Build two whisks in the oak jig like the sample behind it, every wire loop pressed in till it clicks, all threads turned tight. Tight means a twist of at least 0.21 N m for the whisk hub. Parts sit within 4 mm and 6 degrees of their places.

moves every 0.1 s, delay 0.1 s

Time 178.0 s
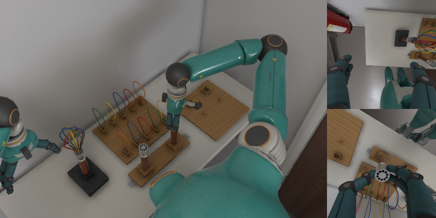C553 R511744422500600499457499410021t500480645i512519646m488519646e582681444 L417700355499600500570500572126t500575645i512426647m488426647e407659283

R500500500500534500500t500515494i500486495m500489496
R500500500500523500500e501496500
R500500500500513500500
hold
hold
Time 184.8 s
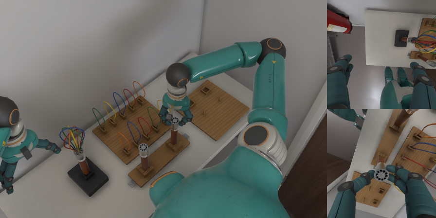C553 R511744422500600500410500544023t500478646i512518646m488517647e582685445 L417700355499600500570500572126t500575645i512426647m488426647e407659283

R500500500499554500500e501497500
R500500500500554500500t500513495i500491497m500491497
R500500500500554500500
R500500500499554500500t500515494i500489496m500490496
R500500500499554500500m500489496e500495499
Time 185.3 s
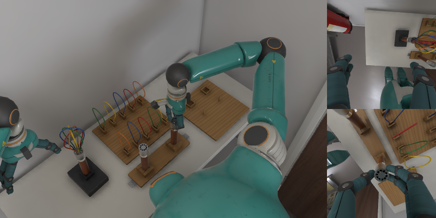C553 R511745422500600500489500599022t500478645i512518646m488517646e582685445 L417700355499600500570500572126t500575645i512426647m488426647e406659283

R500500500500553500500t500516494i500488496
R500500500500554500500m500489496
R500500500499554501500
R500500500499554501500
R500500500499554500500
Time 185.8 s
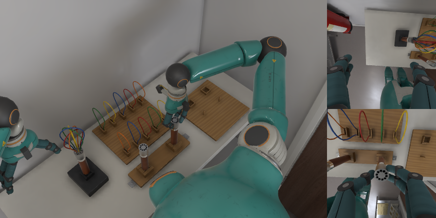C553 R511745422500600500578500563022t500478645i512518646m488517646e582683445 L417700355499600500570500572126t500575645i512426647m488426647e407659283

R499500500499554500500e499497500
R499500500499554500500
R500500500500554500500
R500500500500553501500
R500500500499553501500
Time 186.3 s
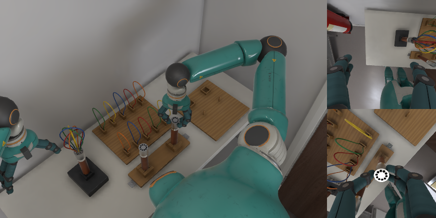C553 R511745422501600500595499468022t500478645i512518646m488517646e582683445 L417700355499600500570500572126t500575645i512426647m488426647e407659282

R500500500499554501500e500496499
R499500500500554500500
R500500500500554500500
R500500501499554500500
R500500501499554501500
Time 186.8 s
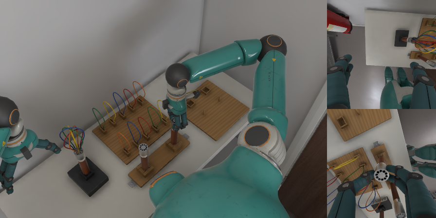C553 R511745422500600500524500403022t500478645i512518646m488517646e582682445 L416700355499600500570500572126t500575645i512426647m488426647e407659283

R500500500500554500500
R500500500500550500500e501496500
R500500500500544500500
R500500500500534500500
R500500500500523500500
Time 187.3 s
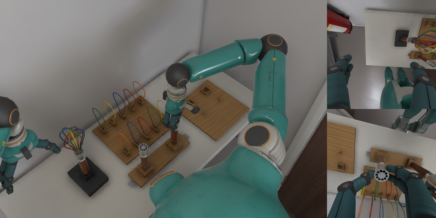C553 R511745422500600500439500421022t500478645i512518646m488517646e582681444 L416700355499600500570500572126t500575645i512426647m488426647e406659283

R500500500500513500500
hold
hold
hold
Rt500508497i500494498m500495498
Rt500501500i500499500m500499500
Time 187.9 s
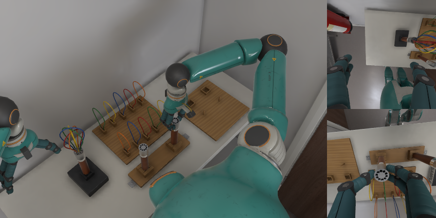C553 R511745422500600500427500432025t500477646i512519646m488518647e582681444 L417700355499600500570500572126t500575645i512426647m488426647e406659283

Rt500499500i500501500m500501500
Rt500498500i500503500m500503500
Rt500497500i500504500m500504500
Rt500494500i500507500m500508500
Rt500495500i500506500m500507500
Rt500498500
hold
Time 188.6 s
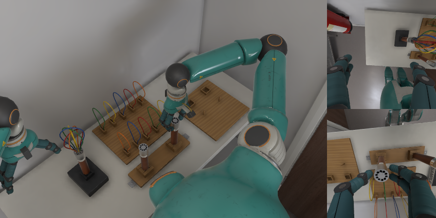C553 R511745422500600500426500432038t500471646i512526647m488526647e582681444 L417700355499600500570500572126t500575645i512426647m488426647e406659283

hold
R500500500500493500500
R500500500500480500500
R500500500500467500500
R500500500500455500500
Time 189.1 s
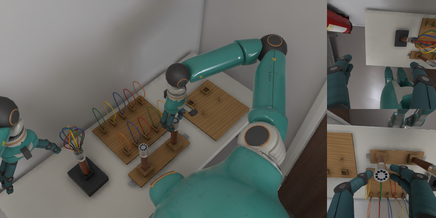C553 R511745422500600500448500415038t500471646i512527647m488527647e582682444 L417700355499600500570500572126t500575645i512426647m488426647e406659283

R501500500501449500500e500499499
R500500500501447500500
R500499500501446500500
R500501500500445500500
R500500500501446500500
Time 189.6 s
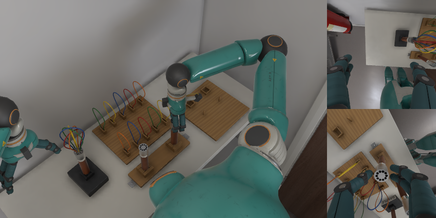C553 R511745422500600499542500409038t500471646i512527647m488527647e582682444 L417700355499600500570500572126t500575645i512426647m488426647e407659283

R500500500501446500500e500499500
R500500500501446500500
R500500500501446500500
R500500500501446499500
R500500500500446499500
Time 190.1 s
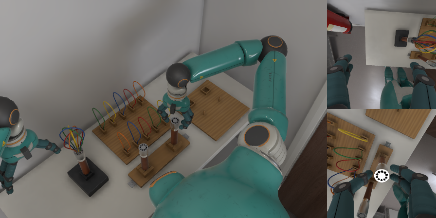C553 R511745422500600500599500487038t500471646i512527647m488527647e582683445 L417700355499600500570500572126t500575645i512426647m488426647e407659283

R500500500500446500500
R500500500501447500500e501498500
R500500500501446500500
R500500500500446500500
R500500500500446500500
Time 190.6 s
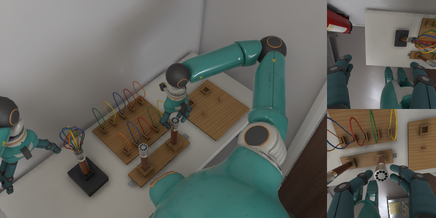C553 R511745422500600500564500577038t500471646i512527647m488527647e582684445 L417700354499600500570500572126t500575645i512426647m488426647e407659283

R500500500501447500500
R500500500501447500500
R500500500501446500500e500499500
R500500500500446500500
R500500500500446500500
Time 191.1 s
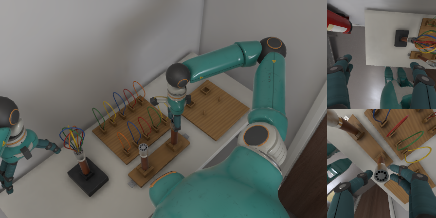C553 R511745422500600500470500595038t500471646i512527647m488527647e582684445 L417700355499600500570500572126t500575645i512426647m488426647e406659283

R500500500501446500500
R500500500501447500500
R500500500501449500500
R500500500501455499500e500498500
R500500500500465499500
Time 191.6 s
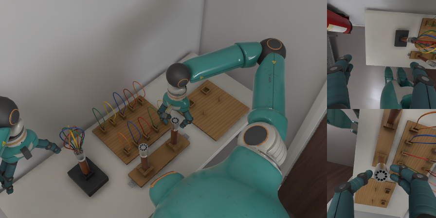C553 R511745422500600500405500531038t500471646i512527647m488527647e582685445 L417700355499600500570500572126t500575645i512426647m488426647e407659283

R500499500500478500500
R501501500500488500500
hold
hold
hold
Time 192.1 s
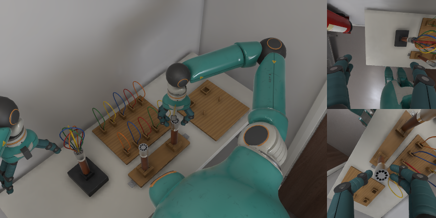C553 R511745422500600500400500510038t500472646i512527647m488527647e582685445 L417700355499600500570500572126t500575645i512426647m488426647e407659282

Rt500505500i500495500m500495500
hold
Rt500506500i500495500m500495500
Rt500506500i500495500m500495500
Rt500505500i500495500m500495500
Rt500500499i500495500m500495500
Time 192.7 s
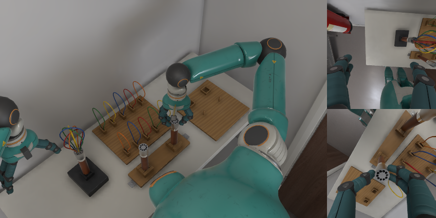C553 R511745422500600500400500510025t500479646i512521647m488520647e582685445 L417700355499600500570500572126t500575645i512426647m488426647e407659282

Rt500502499i500499500m500499500
Rt500509497i500496498m500496498
Rt500516495i500492497m500492497
Rt500518493i500488496m500489496
R499500500500507500500
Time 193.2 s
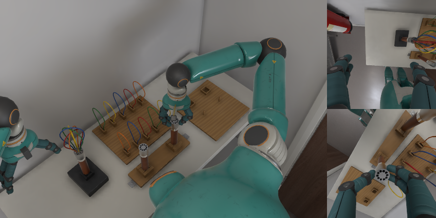C553 R511745422500600500401500511021t500481645i512520646m488519646e582685445 L417700355499600500570500572126t500575645i512426647m488426647e407659282

R499500500500519500500t500516494i500487496m500488496
R500500500499533500500
R500500500499545500500
R500500500500552500500
R500500500500554500500
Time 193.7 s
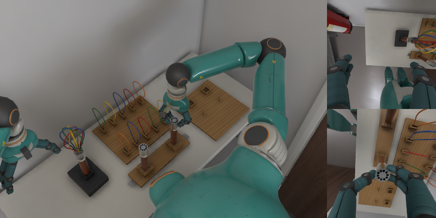C553 R511745422500600500427500568021t500481645i512520647m488519646e582685445 L417700355499600500570500572126t500575645i512426647m488426647e407659282

R500500500499554500500e501496500
R500500500499554501500
R500500500500554500500
R500500500500554500500
R500501500499554500500
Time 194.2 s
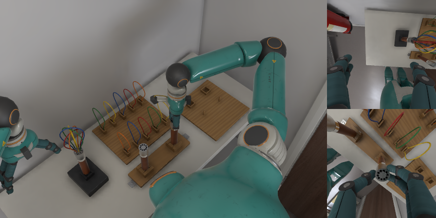C553 R511745422500600500519500598021t500481645i512520647m488519646e582684445 L417700355499600500570500572126t500575645i512426647m488426647e407659283

R500500500499554500500e502496500
R500500500499554500500
R500501500500554500500
R500500500500554500500
R500500500499553501500
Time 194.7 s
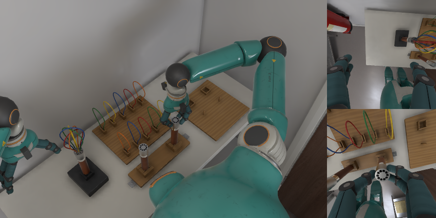C553 R511745422501600500593500537021t500481645i512519647m488518646e582683445 L417700355499600500570500572126t500575645i512426647m488426647e407659283

R500501500499554501500
R500500500499554500500e500496499
R500500500499554500500
R499500500500554500500
R500501500500554500500
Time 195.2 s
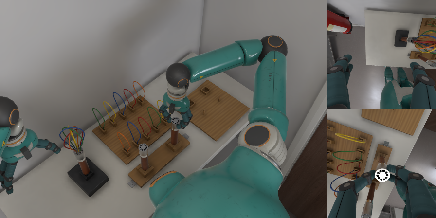C553 R511745422500600500581500441021t500481645i512519646m488518646e582683444 L417700354499600500570500572126t500575645i512426647m488426647e407659282

R500500500500554500500
R500500500499554500500e501496500
R500501500499554501500
R500500500500554500500
R500500500500553500500
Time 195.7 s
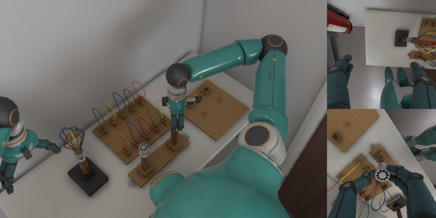C553 R511745422500600500494500400021t500481645i512519646m488518646e582682444 L417700355499600500570500572126t500575645i512426647m488426647e407659283

R500501500499550500500
R500500500499545500500
R500500500500535500500
R500501500500523500500
R500501500500512500500
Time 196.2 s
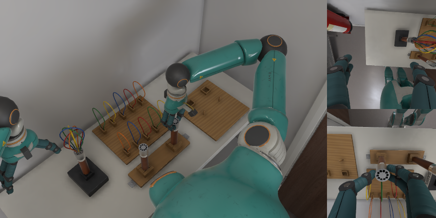C553 R511745422500600500429500429021t500481645i512519646m488518646e582682444 L417700355499600500570500572126t500575645i512426647m488426647e407659283

R500500500500505500500
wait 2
Rt500511496i500490496m500491497
Rt500504499i500497499m500497499
Rt500499500i500501500m500501500
Rt500498500i500502500m500502500
Rt500497500i500503500m500503500
Rt500496500i500504500m500504500
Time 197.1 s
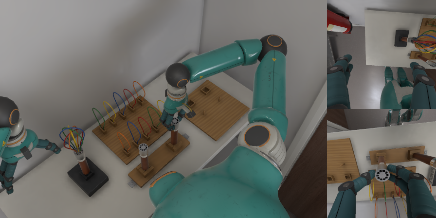C553 R511745422500600500426500432026t500478646i512521647m488520646e582682444 L417700355499600500570500572126t500575645i512426647m488426647e407659283

Rt500493500i500506500m500506500
Rt500495500i500504500
hold
hold
R500500500500498500500e502496500
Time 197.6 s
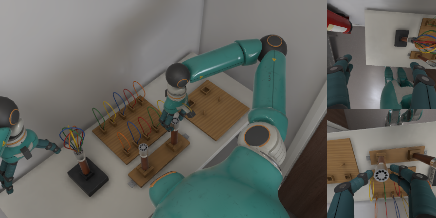C553 R511745422500600500426500432038t500472646i512527647m488526646e582682444 L417700355499600500570500572126t500575645i512426647m488426647e407659283

R500500500500487500500
R500500500500475500500
R500500500500462500500
R500500500501453500500
R500500500501449500500
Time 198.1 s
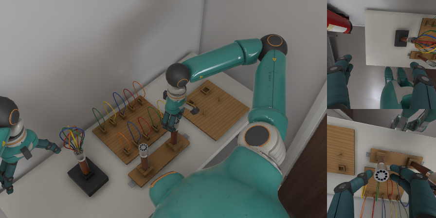C553 R511745422500600499462500407038t500472646i512527647m488527646e582682444 L417700355499600500570500572126t500575645i512426647m488426647e407659283

R500500500501449500500
R500500500500449500500e501500500
R500501500500448500500
R500500500501448500500
R500500500501449500500
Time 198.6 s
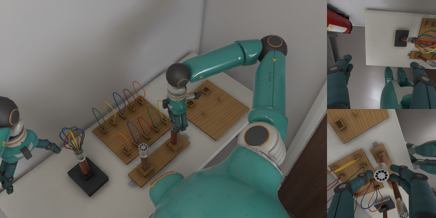C553 R511745422500600500562500422038t500472646i512527647m488527646e582683445 L417700355499600500570500572126t500575645i512426647m488426647e406659283

R500500500501449500500e500499500
R500500500501448500500
R500500500501448500500
R500500500500449500500
R500500500500448499500
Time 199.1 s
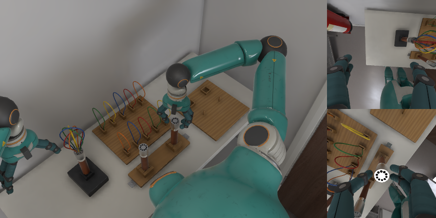C553 R511745422500600499600500506038t500472646i512527647m488527646e582683445 L417700355499600500570500572126t500575645i512426647m488426647e406659283

R500500500501448500500e498499499
R500500500501448500500
R500500500501448500500
R500501500500448500500
R500500500500449500500
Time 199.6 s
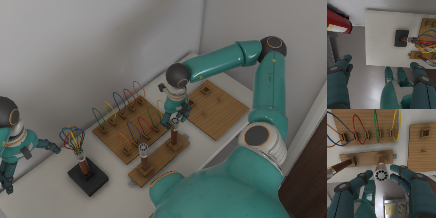C553 R511745422500600500551500586038t500472646i512527647m488527646e582684445 L417700355499600500570500572126t500575645i512426647m488426647e407659283

R500500500501449500500
R500500500501448500500e500499500
R500500500501448500500
R500500500500449500500
R500500500500448499500
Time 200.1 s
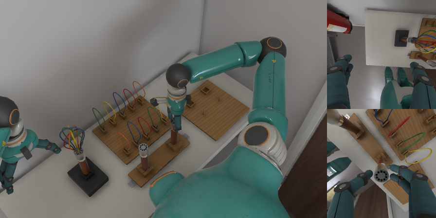C553 R511745422500600500459500591038t500472646i512527647m488527646e582685445 L417700355499600500570500572126t500575645i512426647m488426647e407659283

R500500501501448500500
R500500500501448500500
R500500500501450500500e500498500
R500500500500456500500
R500500500500463500500
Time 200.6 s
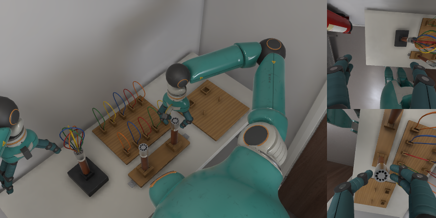C553 R511745422500600500404500529038t500472646i512527647m488527646e582685445 L417700355499600500570500572126t500575645i512426647m488426647e407659283

R500500500500473500500
R500500500500483500500
R500500500500493500500
hold
hold
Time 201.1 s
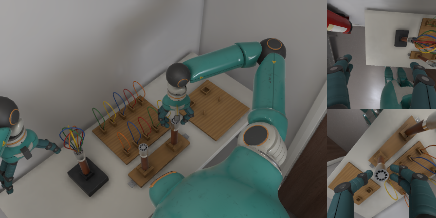C553 R511745422500600499400500494038t500472646i512527647m488527646e582685445 L417700355499600500570500572126t500575645i512426647m488426647e407659283

Rt500505500i500495500m500495500
hold
Rt500505500i500495500
Rt500505500i500495500m500495500
Rt500505500i500495500
Rt500500499i500495500m500496500
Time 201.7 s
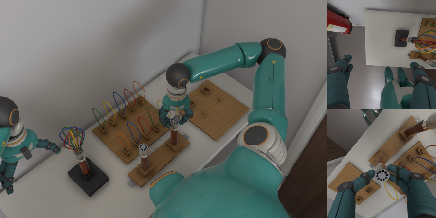C553 R511745422500600499400500494025t500478646i512520647m488520647e582685445 L417700355499600500570500572126t500575645i512426647m488426647e407659283

Rt500502499i500499499m500499500
Rt500513496i500492497m500493498
Rt500523491i500485495m500486495
Rt500528487i500479492m500480492
R500500500500507500500i500479491m500480491
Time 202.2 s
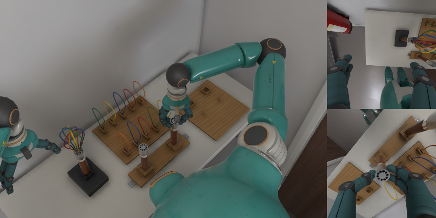C553 R511745422500600499400500494021t500481645i512519646m488519646e582685445 L417700355499600500570500572126t500575645i512426647m488426647e407659283

R500500500500519500500i500478491m500479491
R500500500500533500500
R500500500500545500500
R500500500499552500500e499496499
R500500500499554500500
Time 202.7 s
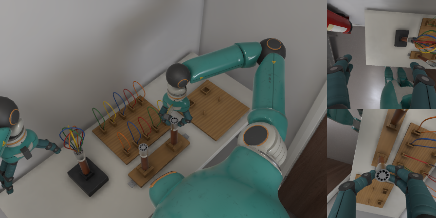C553 R511745422500600500418500557020t500481645i512519646m488518646e582685445 L417700354499600500570500572126t500575645i512426647m488426647e407659283

R500500500499554500500
R500500500499554500500
R500500500500554500500
R500500500500554500500
R500500500499554500500e500496500
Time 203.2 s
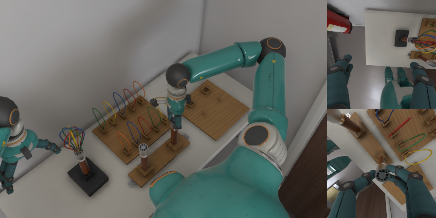C553 R511745422500600500503500600020t500481645i512519646m488518646e582685445 L417700355499600500570500572126t500575645i512426647m488426647e407659283

R500500500499554500500
R500500500499554500500
R500500500500553500500t500523489i500480492m500482493
R500500500500554500500t500518493i500485494m500486495
R500500500499554501500t500519492i500483494m500485494
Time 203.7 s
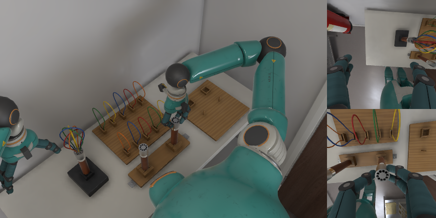C553 R511745422501600500586499551020t500481645i512519646m488518646e582684445 L417700355499600500570500572126t500575645i512426647m488426647e407659283

R500500500499554501500t500518493i500484495m500486495e502496499
R500500500499554500500
R500500500500554500500t500520492i500484494m500485495
R500500500500554500500t500522491i500483493m500484494
R500500500499554501500t500523490i500482493m500483494
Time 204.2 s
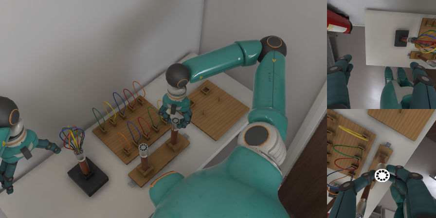C553 R511745422500600500589500455021t500481645i512518646m488518646e582683445 L417700355499600500570500572126t500575645i512426647m488426647e407659283

R500500500499554501500e501496499
R500500500499554500500
R500500500500554500500
R500500500500554500500
R500500500499554500500
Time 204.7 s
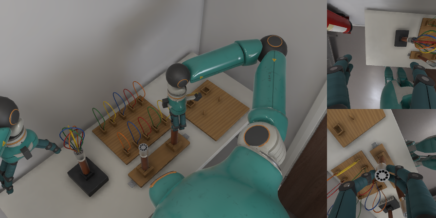C553 R511745422500600500510500400020t500481645i512518646m488518646e582682445 L417700355499600500570500572126t500575645i512426647m488426647e407659283

R500500500499551500500t500525488i500480492m500481492
R500500500500544500500t500526487i500479491m500480491e501496500
R499500500500535500500
R499500500500524500500
R499500500500514500500
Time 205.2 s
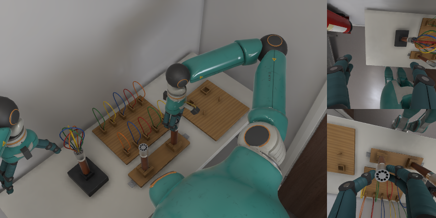C553 R511745422501600500442500419020t500481645i512518646m488518646e582681444 L417700355499600500570500572126t500575645i512426647m488426647e406659283

hold
hold
R500500500500502501500t500520491i500485494m500484494
Rt500507498i500495499m500494499
R500500500500502500500t500499500i500501500m500501500
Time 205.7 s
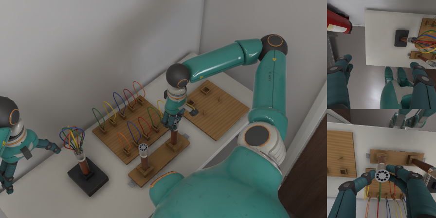C553 R511745422500600500439499421022t500480645i512518646m488519646e582681444 L417700355499600500570500572126t500575645i512426647m488426647e406659283

Rt500498500i500502500m500502500
R499500500t500498500i500504500m500503500
Rt500497500i500504500m500504500
Rt500490500i500511500m500509500
Rm500508500
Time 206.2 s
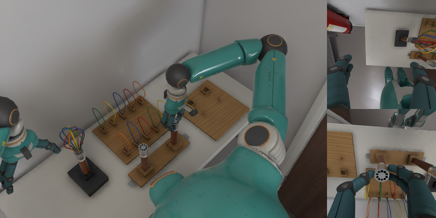C553 R511745422500600500438500422034t500474646i512524646m488525647e582681444 L417700355499600500570500572126t500575645i512426647m488426647e406659283

Rt500494500i500507500m500506500
Rm500503500
hold
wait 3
R500498500
R500488500
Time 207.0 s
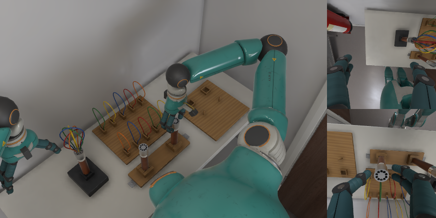C553 R511745422500600500438500422046t500468646i512531647m488531647e582681444 L417700355499600500570500572126t500575645i512426647m488426647e406659283

R500478500
R501473500
R501474500
R500481500
R499488500
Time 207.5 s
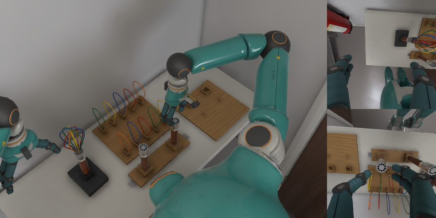C553 R511733422500600500438500422046t500468646i512531647m488531647e583677443 L417700354499600500570500572126t500575645i512426647m488426647e406659283

R500495500
hold
R500500500
hold
Rm500501500
Rt500494502i500506502m500507502
Rt500480503i500519503m500519503
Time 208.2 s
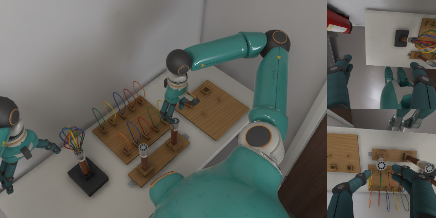C553 R511731422500600500438500422049t500466646i512532647m488532647e582676443 L417700355499600500570500572126t500575645i512426647m488426647e406659283

Rt500468502i500534502m500533502
Rt500465498i500534499m500534499
Rt500478497m500523497
Rt500487497i500512497m500512497
Rt500494498m500505498
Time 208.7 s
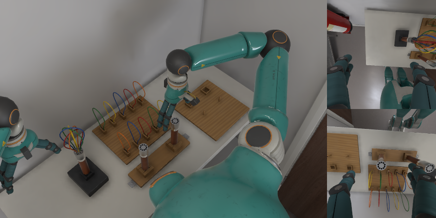C553 R511731422500600500438500422126t500427646i512571648m488571648e582676443 L417700355499600500570500572126t500575645i512426647m488426647e406659283

hold
R500500500500499500500t500504499i500497499m500497499
R498501501500496500500t500513500i500488500m500489500
R496502501500492500500m500489500
R495502501500490500500t500510500i500490500m500489500
